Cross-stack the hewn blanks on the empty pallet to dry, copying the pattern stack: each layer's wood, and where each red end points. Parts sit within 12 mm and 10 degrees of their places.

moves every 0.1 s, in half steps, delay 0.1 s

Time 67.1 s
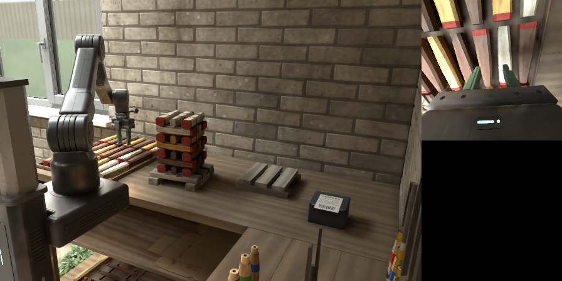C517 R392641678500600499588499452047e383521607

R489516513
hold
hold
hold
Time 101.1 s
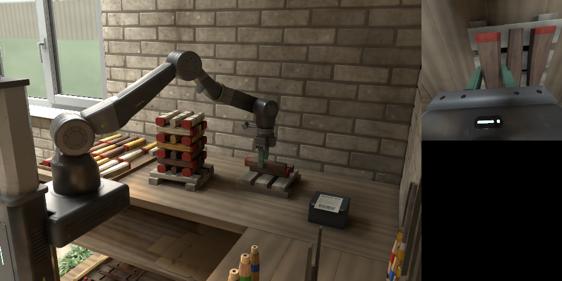C517 R553636593500600500545500590039e476532566

R498544499
R497540501
R497526501501500498500
R498512499501500498510
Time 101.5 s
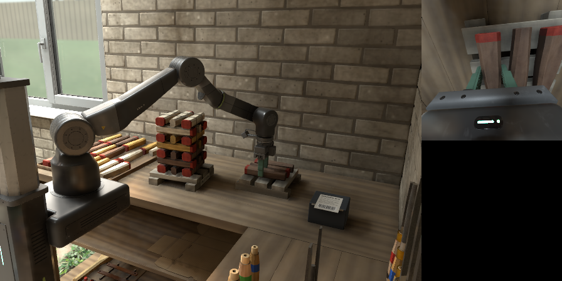C517 R554645593500600500545500590039e478538567

R496502498500500500508
hold
hold
hold
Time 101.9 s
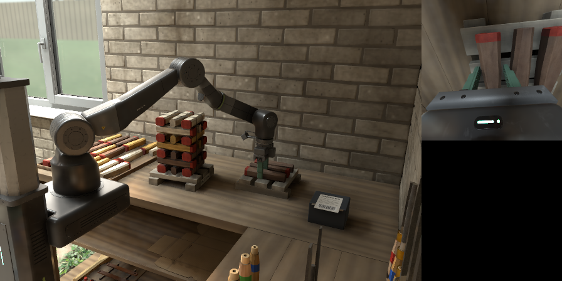C517 R553646593500600500545500590047e478538568

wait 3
R498478499
R497454501
R491426505500504500500
R482410514502508501500
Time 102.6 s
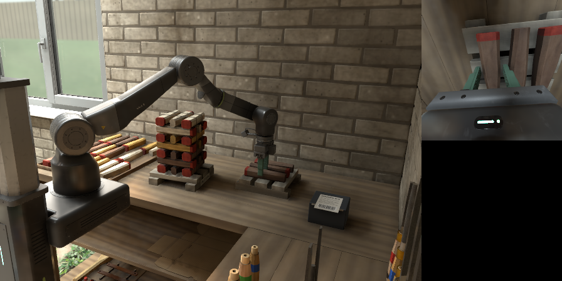C517 R553641593500600500545500590047e477536567

R467406531503514504500
R453412546502518505500
R446422556502518505500
R441428560504518506500
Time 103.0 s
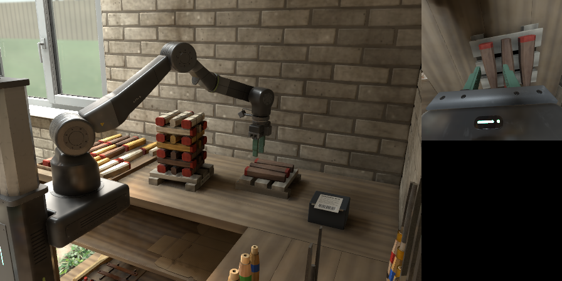C517 R547622599498600502553500585047e470524567

R440432564504518506500
R436434567505518504500
R435438568505518504500
R435440568505520504500
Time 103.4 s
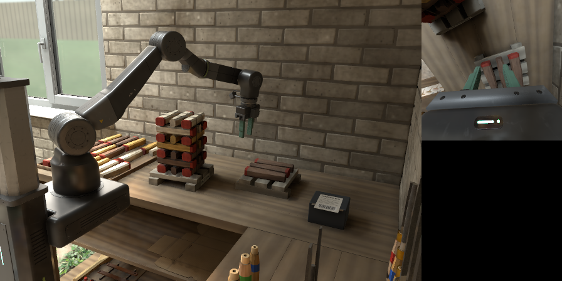C517 R534607613495600505564500576047e460516571

R434444570505520504500
R432446571505518504500
R430450570505518504500
R427456571506518505500
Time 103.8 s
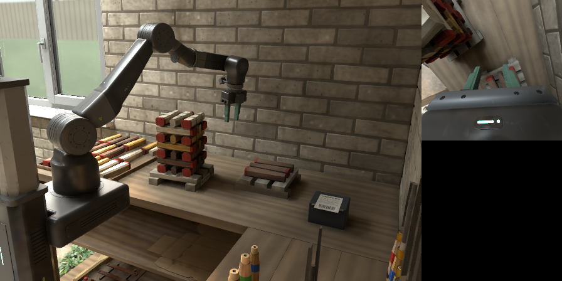C517 R520595629492599509575500566047e450510574

R420466568506518505500
R414478562505520503500
R407492557505520503500
R404504551505518503500
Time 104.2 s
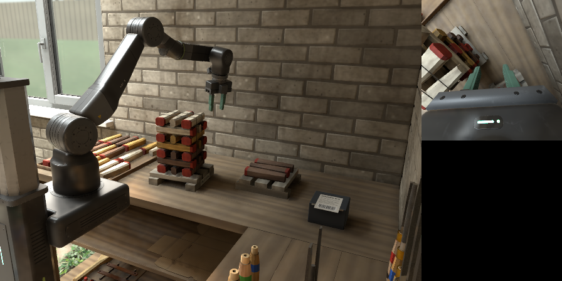C517 R503588644491599514584500554047e440505577

R403514548505518503500
R402518545505518503500
R404522546507518504500
R406524547507518504500
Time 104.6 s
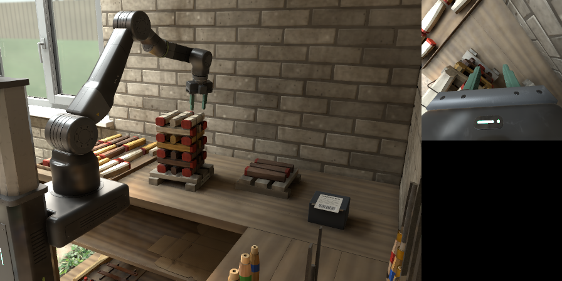C517 R482591655492598519591499542047e429500579

R406526547505518503500
R407528548505518503500
R408530546505518503500
R410532547506520501500
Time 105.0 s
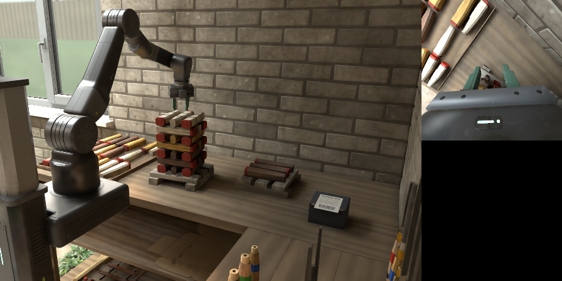C517 R461597666493597524596500529047e419499582

R411534550508520502500
R412536548508518502500
R412538548506518501500
R414538549506518501500
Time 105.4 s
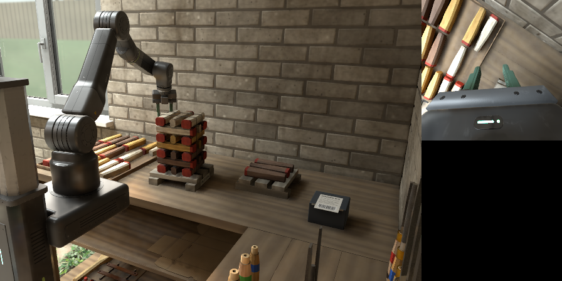C517 R442605677496595530599500514047e410500587

R414540547506518501500
R416542548506518501500
R416542548506518501500
R416542548507520499500
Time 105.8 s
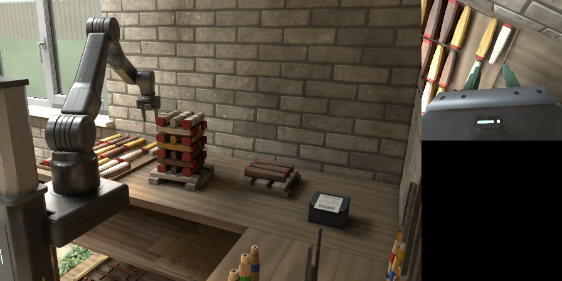C517 R423614688500594534600500500047e399506595

R416542548507520499500
R416542548507518499500
R419542547507518499500
R419544547507518499500
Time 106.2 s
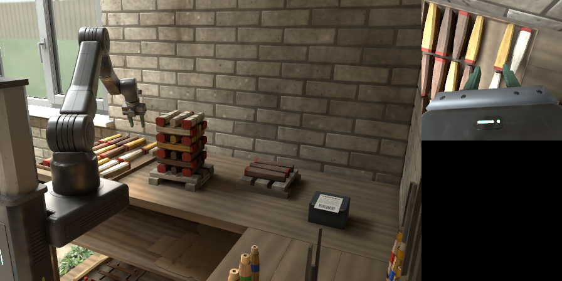C517 R404624699506593537599499486047e388515603

R419542547507518499500
R416542548507520499500
R416542548507520499500
R419542547507518499500
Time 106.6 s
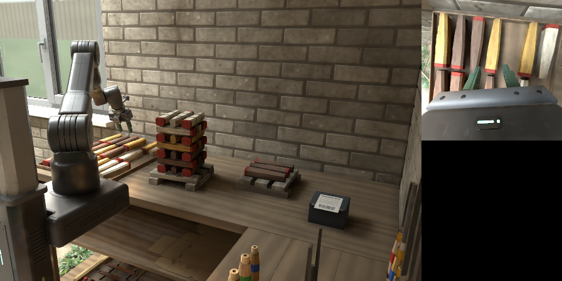C517 R386634710513591540596499471047e376528610

R422540544507518499500
R428538543507518499500
R441530533505514498500
R460520523504510500500
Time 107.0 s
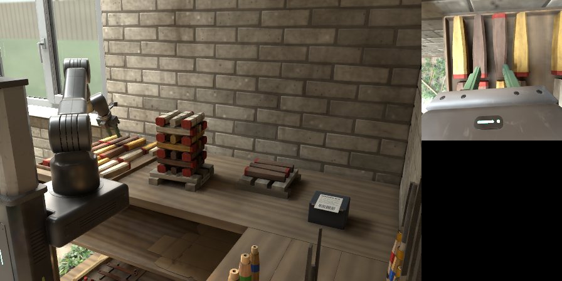C517 R368643721520589542591500458047e364546616

R479506510503506499500
hold
hold
hold
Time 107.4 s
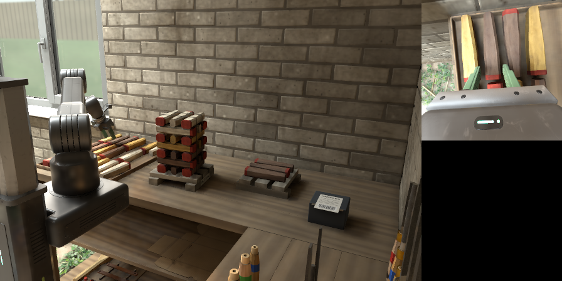C517 R362646724523588542588499453047e360554617

hold
hold
R504498497
hold
R504498497
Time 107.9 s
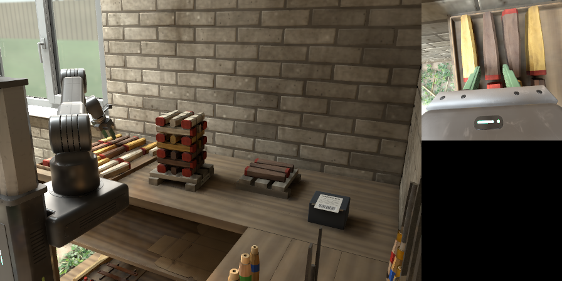C517 R363646724523588542588499453047e360554617

hold
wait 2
R505512504
R507530512
R510540516
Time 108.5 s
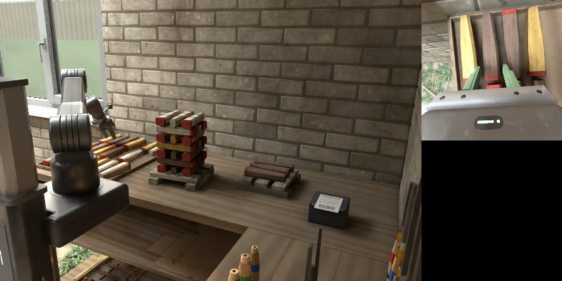C517 R363647724523588542588500453047e361555618

R510536516502498501500
R508524511
R506512505
R502504501500500500500
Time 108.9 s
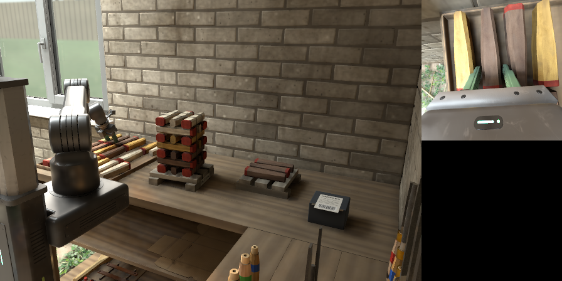C517 R365655728522588543589500454047e362565620

hold
hold
R502498496500500500479
hold
hold
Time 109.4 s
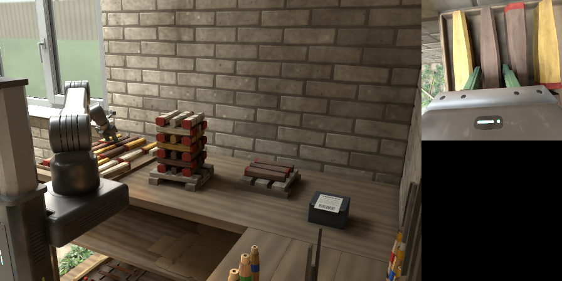C517 R365656729522588543589500454047e362567620

hold
hold
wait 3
R501478498
R501454498
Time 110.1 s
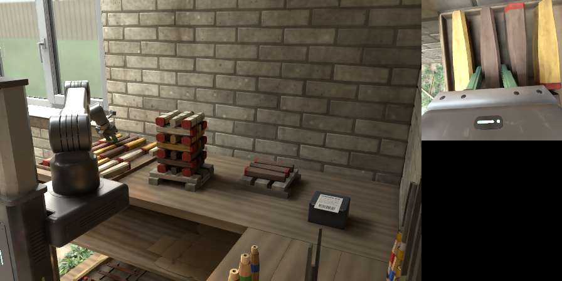C517 R365656729522588542589500454039e362567620

R505424494
R514410489
R539408475
R564420460
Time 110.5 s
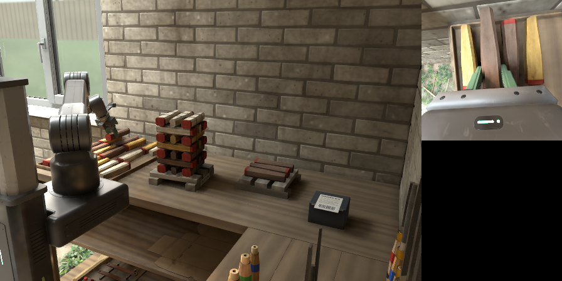C517 R367642728522588543589500454039e363555618

R583430449
R590442444
R594450441
R595454442
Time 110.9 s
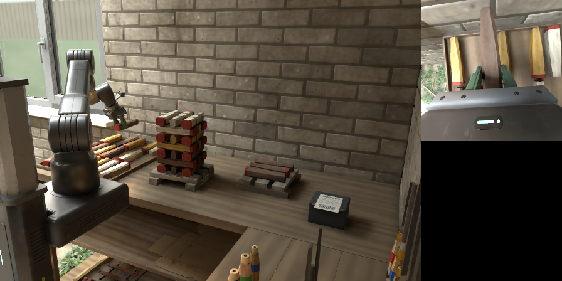C517 R383627718522588543589500454039e373532612

R596456440
R596456440
R596458440
R598458441
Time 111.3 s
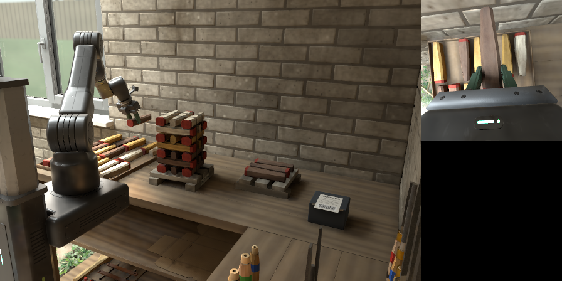C517 R404618706522588543589500454039e384516604

R598460441
R596460440
R596460440
R598460441
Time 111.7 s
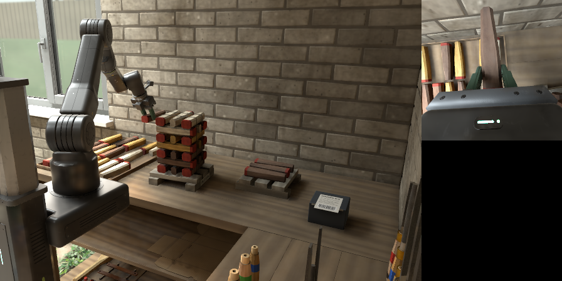C517 R426610693522588543589500454039e395505595

R598460441
R598460441
R598464441
R600466442
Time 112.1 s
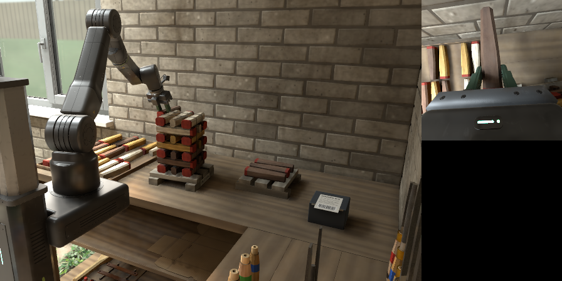C517 R447601681522588543589500454039e405498585

R601472440500498500500
R602476439
R601484440
R601488440
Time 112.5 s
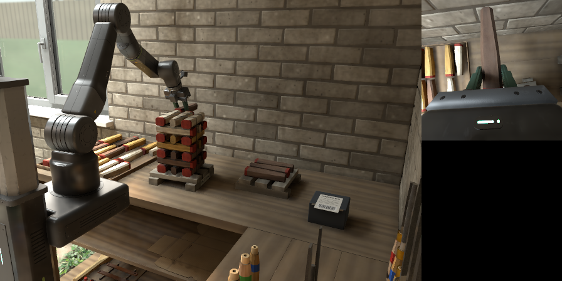C517 R470596668521588543589501455039e415494577

R603494439
R603496439
R602500439
R599500435
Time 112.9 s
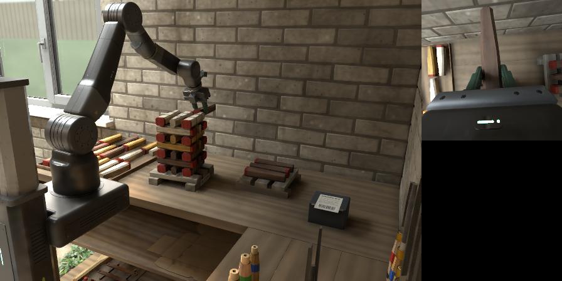C517 R492594655521588543589500455039e426494572

R597502434
R595508433
R593516430
R589522428
